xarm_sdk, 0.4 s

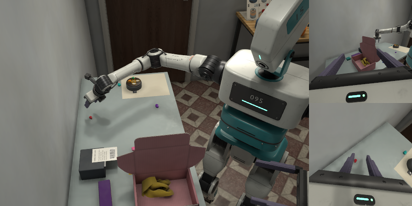R 321 -776 105, -5 -57 -82, -100 7 1, 47. L 409 129 318, 27 -96 -12, -96 -27 6, 128. Base. Camera 989 148 1085, -60 -44 -67, -60 80 0
right.set_servo_cartesian([321.1, -776.4, 104.8, 179.3, -35.1, -93.8])
right.set_gripper_position(311)
left.set_servo_cartesian([409.2, 128.9, 318.1, 152.5, -82.0, -46.7])
left.set_gripper_position(850)
base.move(0.0, 0.0, 0.0)

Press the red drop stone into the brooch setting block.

right.set_servo_cartesian([340.7, -775.4, 58.8, 180.1, -34.1, -94.8])
left.set_servo_cartesian([409.1, 128.7, 317.7, 152.3, -82.1, -46.5])
base.move(-0.1, 0.0, 0.0)
